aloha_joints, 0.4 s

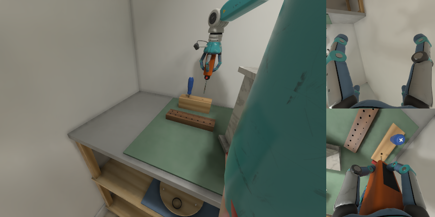R joints 44 100 -72 61 -64 70 -121, 312 -754 261, 2 -1 -100, -1 -100 1, 35, tips 0 -23 122, 26 0 122, 0 26 122, -22 0 122. L joints 7 83 -56 107 51 42 -41, 400 352 232, 74 -67 -2, 49 57 -66, 126, tips 0 86 115, 86 0 115, 0 -86 115, -86 0 115. Torso joints 623. Base. Head -55 30. Camera 128 -74 403, 50 -71 -50, -82 -58 0
[0.131, 1.444, -0.976, 1.872, 0.895, 0.734, -0.708, 1.00, 0.000, 0.086, 0.115, 0.086, 0.000, 0.115, 0.000, -0.086, 0.115, -0.086, 0.000, 0.115, 0.761, 1.748, -1.260, 1.069, -1.111, 1.221, -2.109, 0.28, 0.000, -0.023, 0.122, 0.026, 0.000, 0.122, 0.000, 0.026, 0.122, -0.022, 0.000, 0.122, 0.623, 0.000, 0.000, 0.000, -0.956, 0.522]

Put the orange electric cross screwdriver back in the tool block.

[0.130, 1.445, -0.977, 1.872, 0.894, 0.736, -0.708, 1.00, 0.000, 0.086, 0.115, 0.085, 0.000, 0.115, 0.000, -0.086, 0.115, -0.086, 0.000, 0.115, 0.736, 1.682, -1.268, 1.006, -1.112, 1.197, -2.128, 0.17, 0.000, 0.014, 0.093, -0.022, 0.000, 0.077, 0.000, -0.022, 0.076, 0.023, 0.000, 0.076, 0.623, 0.000, 0.000, 0.000, -0.956, 0.522]
